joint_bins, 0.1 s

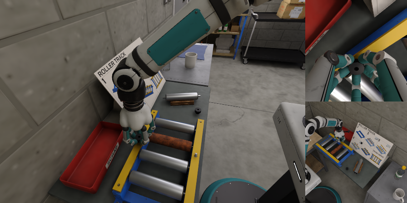R joints -13 31 97 0 51 -165, 608 123 84, 1 0 -100, -100 3 -1, 25, tips 0 -20 147, 20 -7 147, 12 17 147, -12 17 146, -19 -6 146. Torso joints 730. Base. Camera 425 426 527, 29 -72 -63, -94 -34 -5

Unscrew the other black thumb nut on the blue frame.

128 128 128 129 128 133 41 128 128 128 129 128 128 128 129 128 128 129 128 127 128 128 128 128 128 128
